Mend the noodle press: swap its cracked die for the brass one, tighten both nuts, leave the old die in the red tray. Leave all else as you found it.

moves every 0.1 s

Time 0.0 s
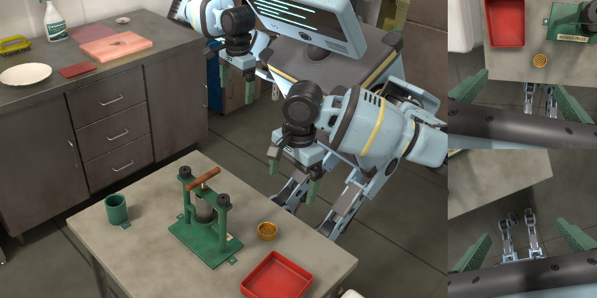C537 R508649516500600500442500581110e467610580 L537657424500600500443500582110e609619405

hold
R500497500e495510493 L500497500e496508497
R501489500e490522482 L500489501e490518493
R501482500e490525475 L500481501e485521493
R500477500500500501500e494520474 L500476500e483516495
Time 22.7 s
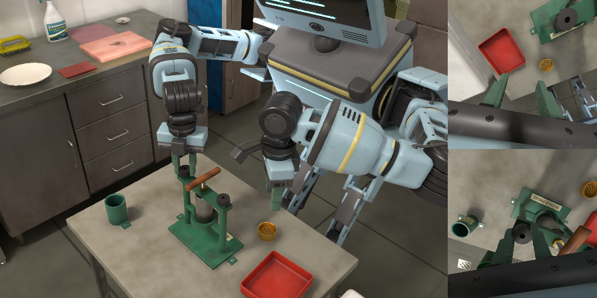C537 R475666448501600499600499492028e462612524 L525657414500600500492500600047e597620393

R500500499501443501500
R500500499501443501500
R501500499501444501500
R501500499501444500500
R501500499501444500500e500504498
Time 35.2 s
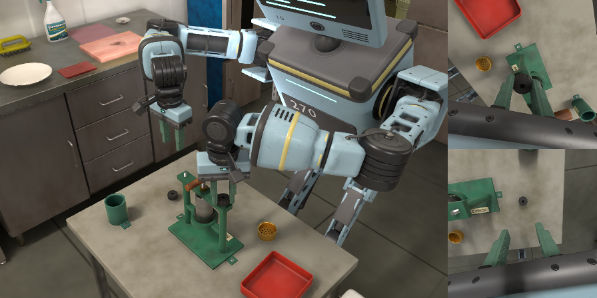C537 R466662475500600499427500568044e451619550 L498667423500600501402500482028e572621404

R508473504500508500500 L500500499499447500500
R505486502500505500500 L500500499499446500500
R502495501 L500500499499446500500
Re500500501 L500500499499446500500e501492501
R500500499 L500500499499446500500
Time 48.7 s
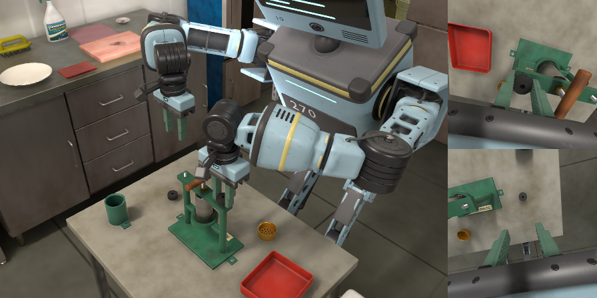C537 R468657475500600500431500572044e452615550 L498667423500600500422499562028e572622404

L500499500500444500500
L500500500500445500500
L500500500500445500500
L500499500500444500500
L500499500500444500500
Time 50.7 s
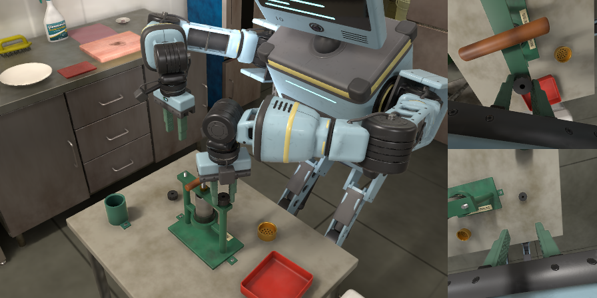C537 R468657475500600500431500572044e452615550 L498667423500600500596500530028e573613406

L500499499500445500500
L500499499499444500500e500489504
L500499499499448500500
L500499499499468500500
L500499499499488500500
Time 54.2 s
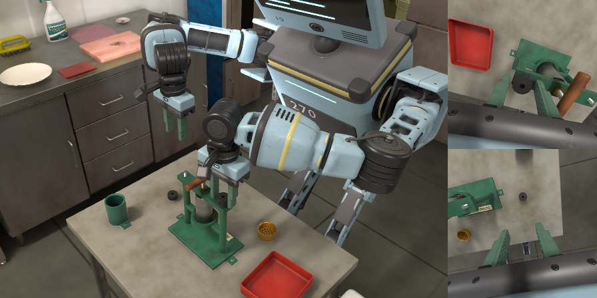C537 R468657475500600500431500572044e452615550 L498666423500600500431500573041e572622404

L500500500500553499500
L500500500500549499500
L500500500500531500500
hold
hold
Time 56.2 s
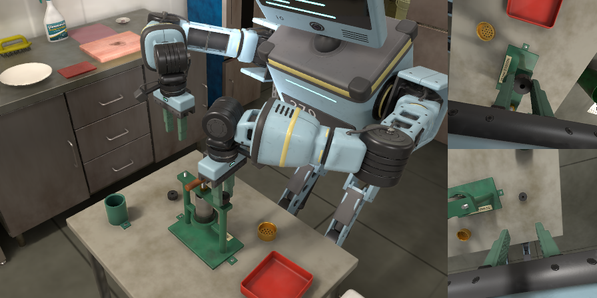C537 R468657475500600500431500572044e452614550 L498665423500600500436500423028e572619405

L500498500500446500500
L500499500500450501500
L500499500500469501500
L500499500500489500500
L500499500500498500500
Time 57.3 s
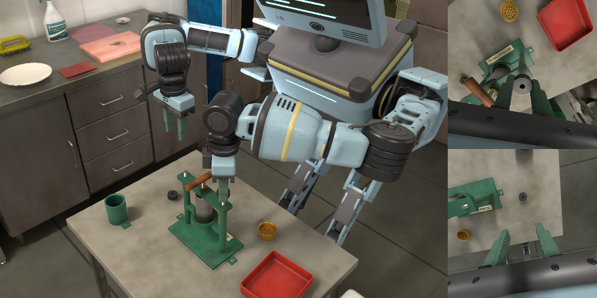C537 R468657475500600500431500572044e452614550 L499661423500600500499500400028e573615405

R501500499 L528508500500475500500e524497486
R506500489 L537523500500469500500
R511499478 L540533500501467500500
R517498464 L540538500501466500500
R521498454 L539539500501465499500
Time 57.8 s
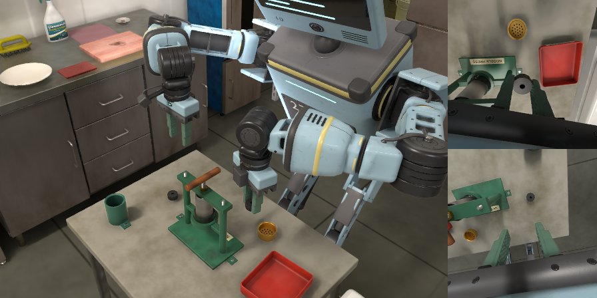C537 R471656469500600500431500572044e454614541 L515671423499600500546500411028e589619396

R524498450e521494450 L539538501500465499500
R525498450e525494451 L539538501500465500500
R524498452e528496452 L540538501500465500500
R522499455e529498457 L539539500500466500500
R516499466 L533540500500471500500
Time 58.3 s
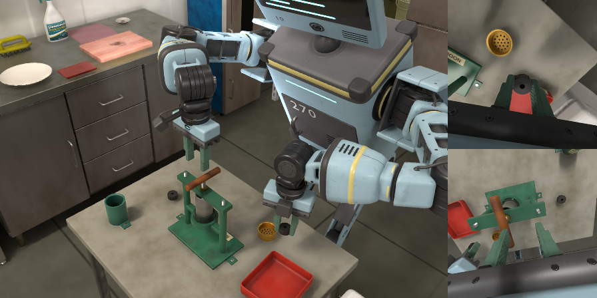C537 R484655443500600500431500572044e468612515 L536692424500600500590500457028e606627390

R509499479 L526539500500477500500
R503500491 L515533501500487499500
L504525500
L500518500
L500512500
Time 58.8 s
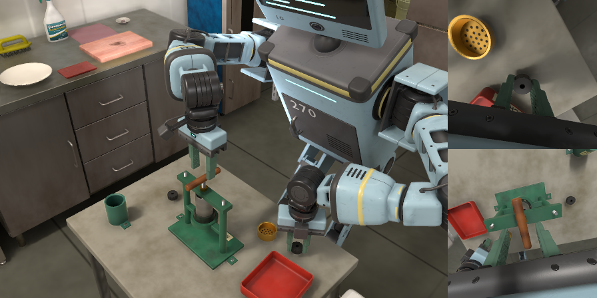C537 R487655435500600500431500572044e472612510 L545710424500600500599500484028e611636389

L500506500
hold
hold
hold
hold
L500503500500500500539
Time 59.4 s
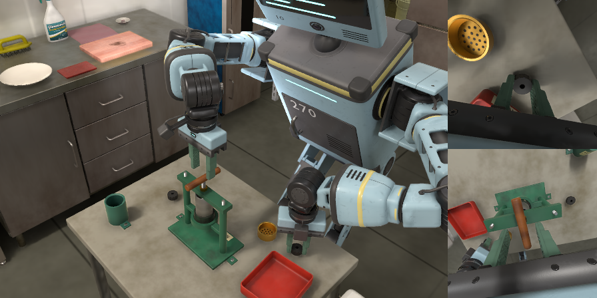C537 R487655435500600500431500572044e472612510 L545711424500600500599500484028e611636389

hold
hold
hold
hold
hold
R500501500 L500498499
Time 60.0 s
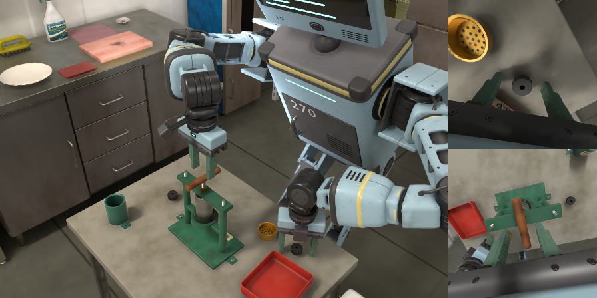C537 R487655435500600500431500572044e472612510 L545712424500600500599500484067e611636389

R500506500 L500490499e500491500
R500512500 L500478500
R500517500 L499464501500501500500
R500518500 L499454501500506500500
R500516500 L500458500500522500500
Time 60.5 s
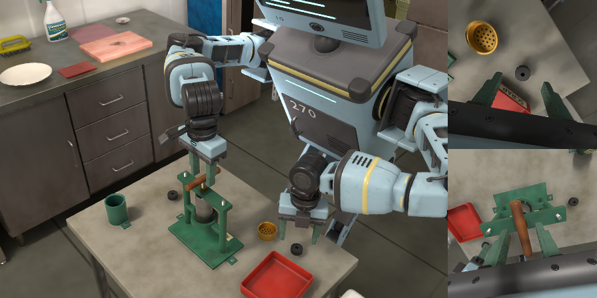C537 R487661435500600500431500572044e471615510 L545697424500600500598500480067e612629389

R500511500 L500469500500538500500e504484501
R500506500 L500481500500547499500e500491501
L500490500500550499500e501495500
L500495500501549500500e502498500
L500497500501546500500
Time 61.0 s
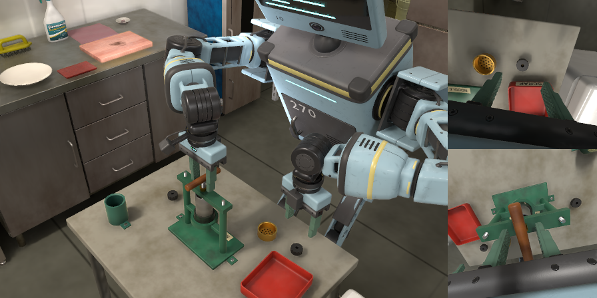C537 R487664435500600500431500572044e471617510 L545687424500600500552500415067e614624389

R500501500501501500500 L500499500500536500500
L500499500500524500500
R500500500500500500500 L500499500500512500500
hold
hold
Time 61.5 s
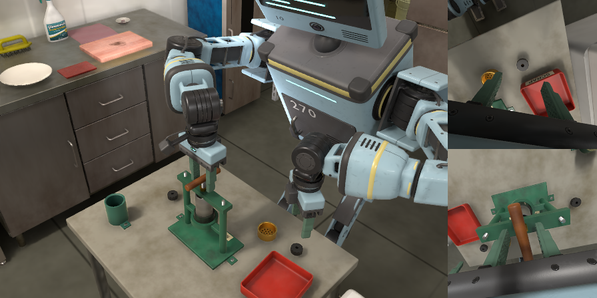C537 R487665435500600500431500573044e471617510 L545687424500600500515500401067e614625389

R500500500500500500460
R500500500500500500460
R500500500500500500460
hold
hold
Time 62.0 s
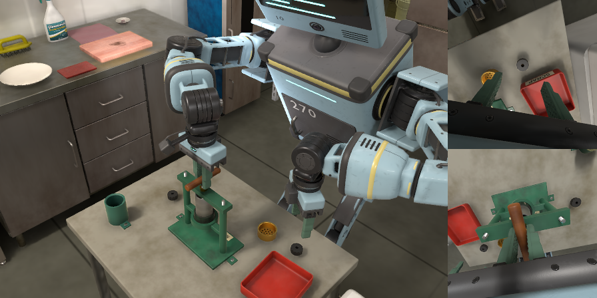C537 R487665435500600500431500573015e471617510 L545687424500600500516500401067e614625389

hold
R500499500
R500492500
R500483500
R501475500 L500500500
R501472500
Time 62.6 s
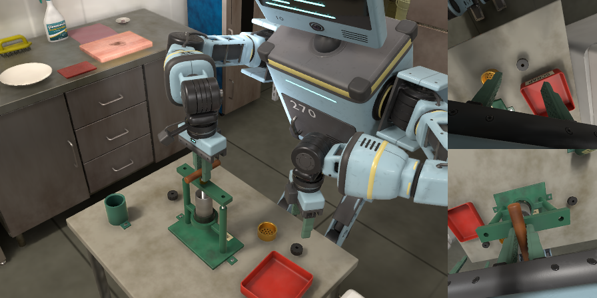C537 R487657435500600500431500572015e472614510 L545687424500600500516500401067e614625389

R500470500
R499469500 L499500500500501500500
R496464505 L491497503500503500500
R491463512 L481492508500506500500
R481474525 L469487513500510500500
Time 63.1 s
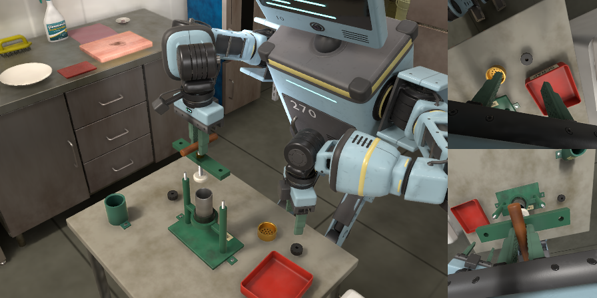C537 R485639438500600500431500572015e474606511 L540685426500600500509500400067e609624390

R472489536e477489537 L459484517500513500500e455488510
R467499542e474490544 L453482519499514500500
R467502542e476495544 L453481520499514500500
R469503541 L453482518500515500500
R469503541 L452484515500515500500
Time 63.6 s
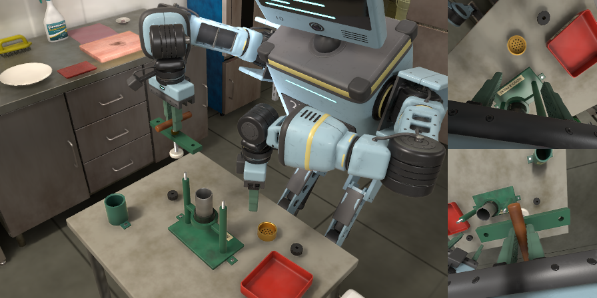C537 R467639460500600500431500572015e461603533 L515675436500600500482500402067e584619398

R468503541 L451485511500515501500
R469503541 L450486507500515501500
R471503539 L452488501500514500500
R474503535 L457491496500513500500
R480502526e496502526 L468495493500510501500
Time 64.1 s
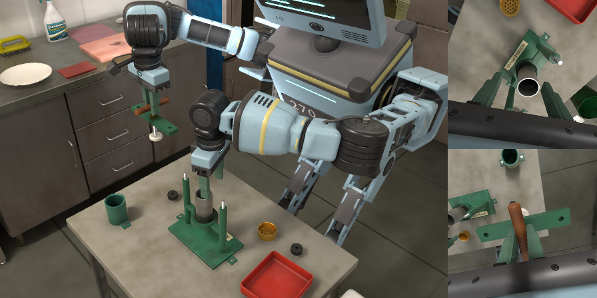C537 R452641481500600500431500572015e454608554 L490669437501600500458501409067e564618412

R488500516e498501515 L480498493500506501500
R495499507e499501506 L492500495
Re500500502 L498500498
hold
hold
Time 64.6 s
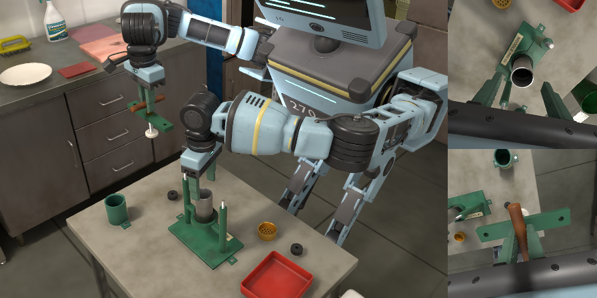C537 R449642483500600500431500572015e453608558 L486669436500600500455500411067e560619415

L500506500
L500513500
L501519500
L501521499
L500518499
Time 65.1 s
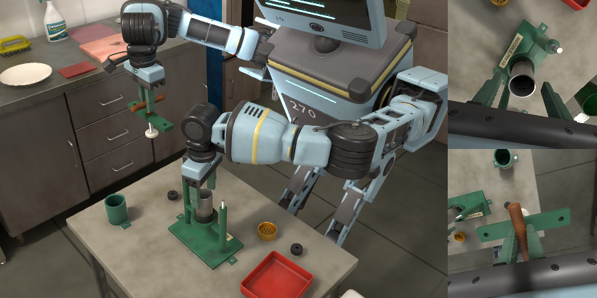C537 R449642483500600500431500572015e453608558 L486676436500600500455500411067e560622414

L500513500
L500506500
L500502500
hold
hold
L500500500499500500460
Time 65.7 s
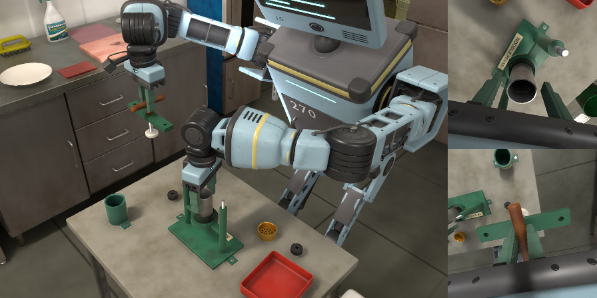C537 R449642483500600500431500572015e453608558 L486679435500600500455500411065e560624414

L500500500499500500460
L500500500500500500460
L500500500500500500460
L500500500500500500490
L500500500500500500490
L500496500500500500490
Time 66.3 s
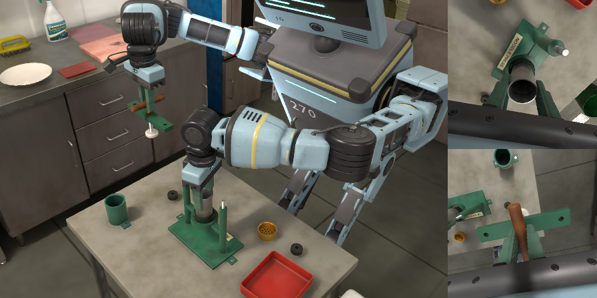C537 R449642483500600500431500572015e453608558 L486679435500600500455500411042e560624414

L501488500
L501478502
L503470503
L509477513
L519495526e509492494
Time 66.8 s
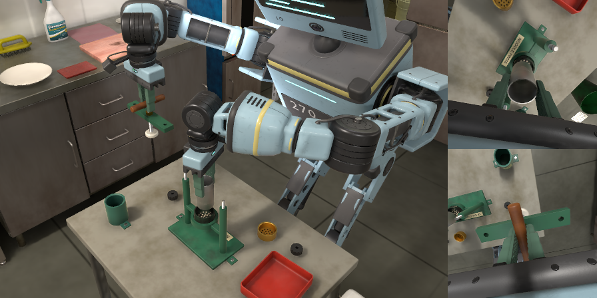C537 R449642483500600500431500572015e453608558 L488669438500600499455499411042e561619414

L526512535e509499492
L527520537e507503493
L525527534
L521533528
L515539519
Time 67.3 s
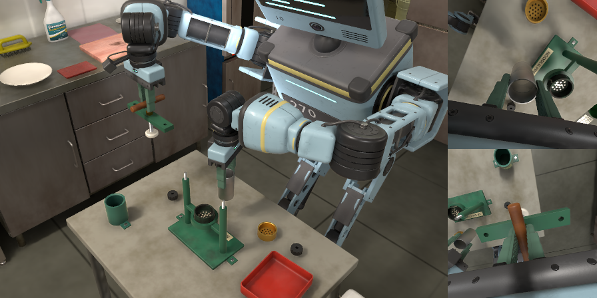C537 R449642483500600500431500572015e453608558 L501681456500600499455499411042e563621411

L507541509
L502537503
L500528501
L500518500
L500512500
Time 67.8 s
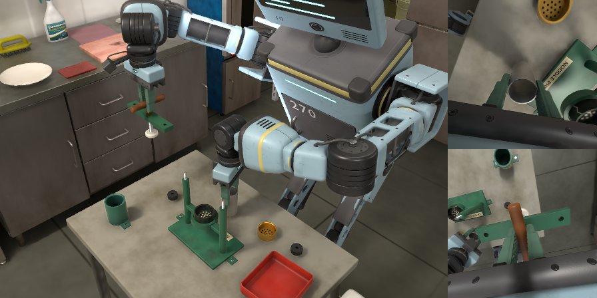C537 R449642483500600500431500572015e453608558 L503698458500600500455500411042e562631411

L500507500
L500503500
hold
hold
L500502500
L500503500
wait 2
R500499500 L500504499500500500534
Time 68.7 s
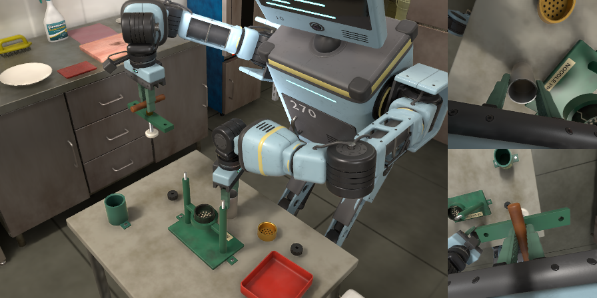C537 R449642483500600500431500572015e453608558 L503700458500600500455500411042e562632411

hold
L500503500
hold
hold
hold
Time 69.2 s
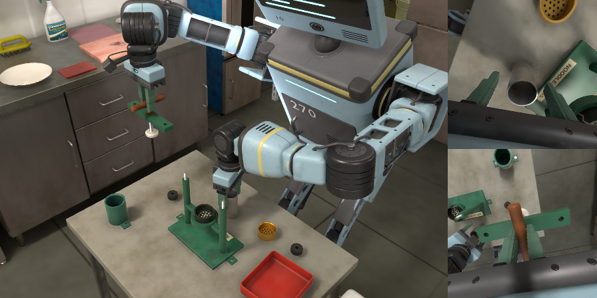C537 R449641484500600500431500572015e453608558 L503701458500600500455500411076e562633411

L500494500
L500483500
L499470499
L498458497e503475500
L490461486e504476500
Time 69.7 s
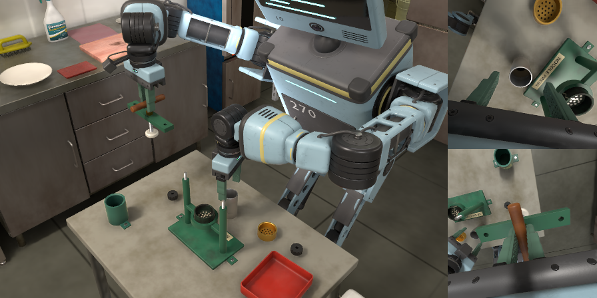C537 R449642483500600500431500572015e453608558 L502687457500600500455500411076e563626411

L478475470e501490501
L471491460e498501502
L469502459
L474504465
L482502476
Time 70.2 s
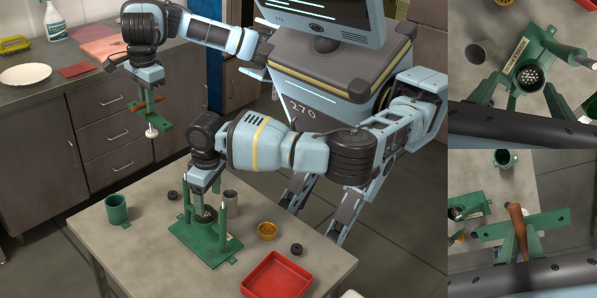C537 R449641483500600500431500572015e453608558 L488684438501600500455500411076e561625413

L491501487
L496501495
hold
hold
hold
L500507500500500501500
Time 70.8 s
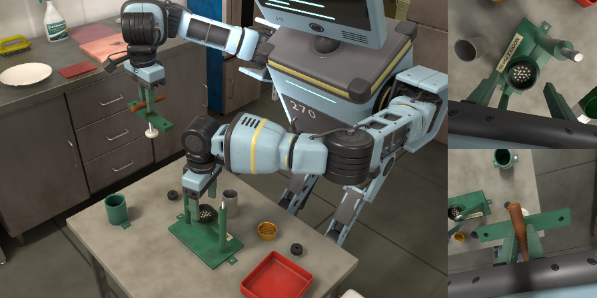C537 R449641483500600500431500572015e453608558 L486684436500600500455500411076e560626414

L500514500
L501516500
L500513500
L500508500
L500503500
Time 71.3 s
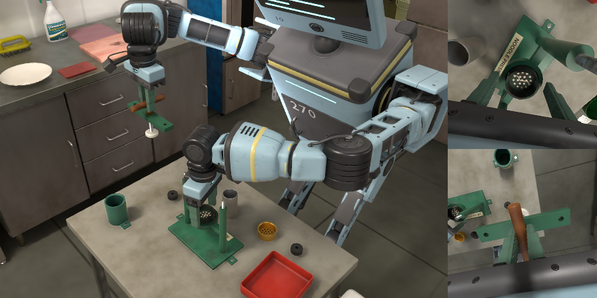C537 R449641483500600500431500572015e453608558 L486691436500600500455500411076e560629413

hold
hold
L500500500500500500460
L500500500500500500460
L500500500500500500460
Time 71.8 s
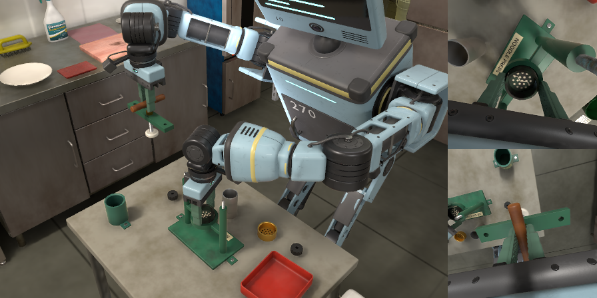C537 R449641483500600500431500572015e453608558 L486691436500600500455500411051e560629413

L500500500500500500460
L501500500500500500490
L501500500500500500490
L500494500500500500490
L501484501
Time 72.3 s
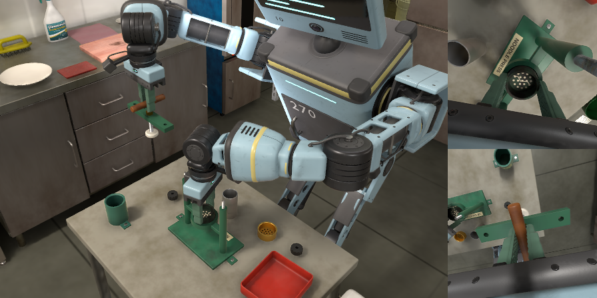C537 R449642483500600500431500572015e453608558 L486689436500600500455500411051e560629413

L511477506
L530477515
L544483514
L550491503
L546501486501500499500e537497475
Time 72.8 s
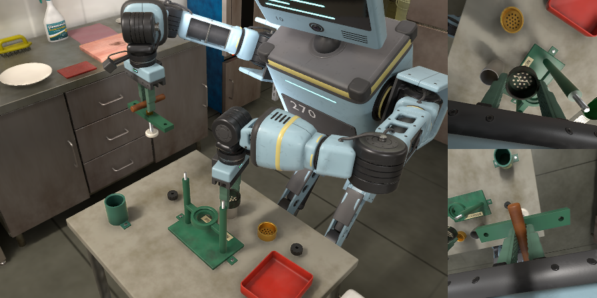C537 R450641484500600500431500572015e453608558 L505681439499600499454499411051e571623404

L537511468e538502477
L529518456
L525519453
L525520453
L525518453
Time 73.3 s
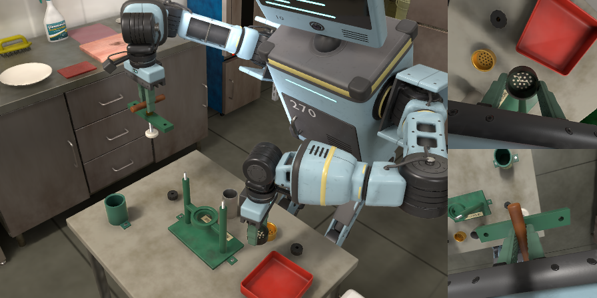C537 R449642483500600500431500572015e453608558 L520691416500600500454500411051e591627394

L524518453
L523518455
L519515463
L514510475
L507504486
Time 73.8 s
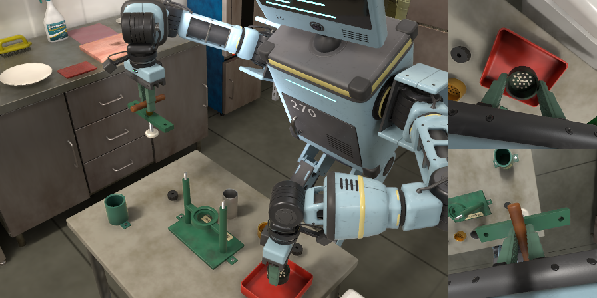C537 R450641483500600500431500572015e453608558 L530698397500600500455500411051e605633390

L503501495
hold
hold
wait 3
L499499501
hold
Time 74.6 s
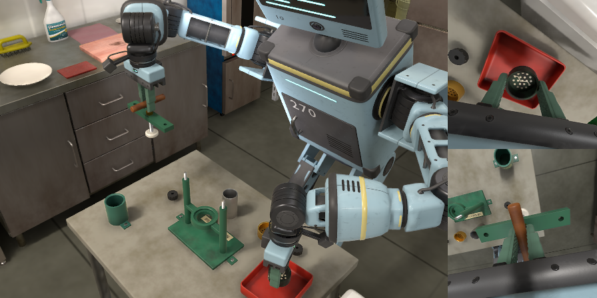C537 R449641483500600500431500572015e453608558 L530699396500600500455500411051e606633390

hold
hold
L500508503e498501500
L499517505e497504500
L499521504e494508501
L500520501e496508501
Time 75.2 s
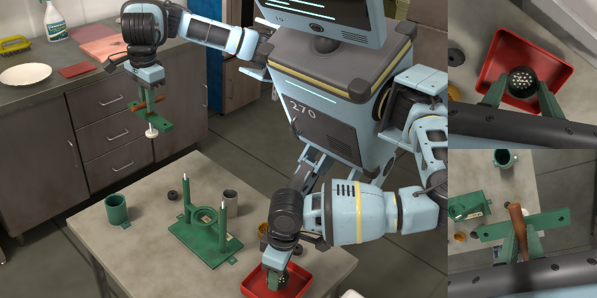C537 R449641483500600500431500572015e453608558 L530705398500600500454500411051e605635390

L501517500
L501513500
L500505500
hold
hold
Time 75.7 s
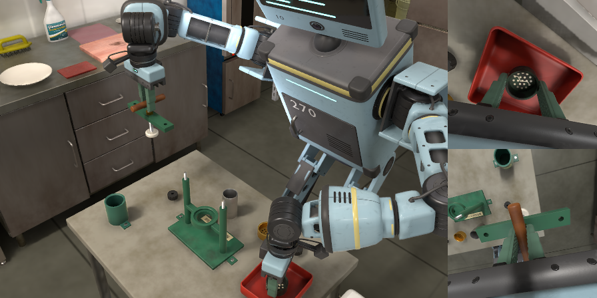C537 R450641484500600500431500572015e453608558 L530710398499600500455499411051e604637390

L500503500500500499518
hold
hold
hold
L501498500
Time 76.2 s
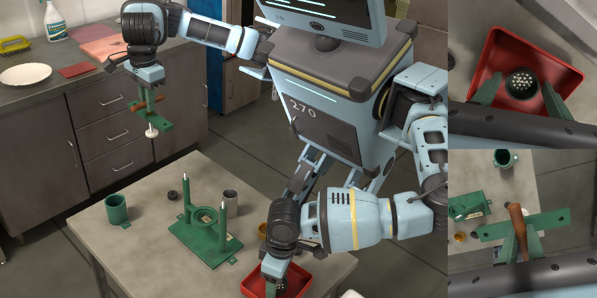C537 R449641483500600500431500572015e453608558 L530710398500600500455500411069e604637390

L500491500
L500483503
L501480515
L501483530
L501489542
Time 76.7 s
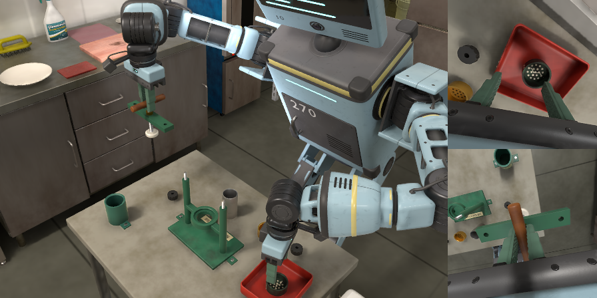C537 R450641483500600500431500572015e453608558 L530702406500600499455500411069e604634390

L500496547
L498501549
L497503549e478499505
L496503546e476499506
L495503541e476501507
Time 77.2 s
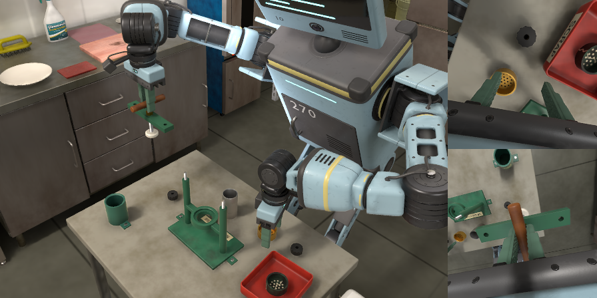C537 R449642484500600500431500572015e453608558 L529703432500600499455500411069e594633392

L496502530
L498501519
L499501509
hold
hold
hold
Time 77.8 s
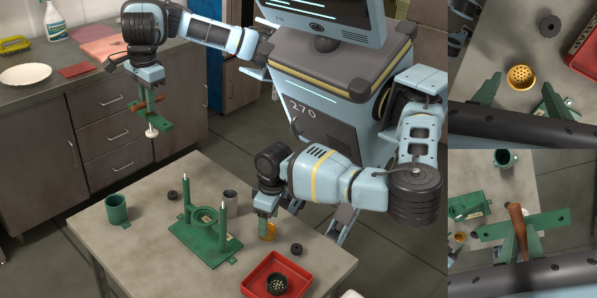C537 R449641483500600500431500572015e453608558 L528703439500600500455500411069e588634394

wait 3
L501500499
hold
L500500500
hold
L500502500500500500508
